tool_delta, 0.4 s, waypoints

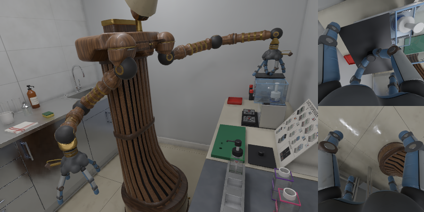R -449 638 676, 0 100 0, 49 0 87, 195, tips 0 -110 179, 109 0 179, 0 109 179, -109 0 179. L 837 321 1362, 0 100 5, 8 5 -100, 21, tips 0 21 177, 117 0 177, 0 -20 177, -124 0 174. Base. Camera 695, -3 36 93, 100 9 0

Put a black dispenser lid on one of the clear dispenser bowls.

R500500500t500500500i500500500r500500500 L502502502498500500486t500476485i500500500m500534476r495500496 B500500500
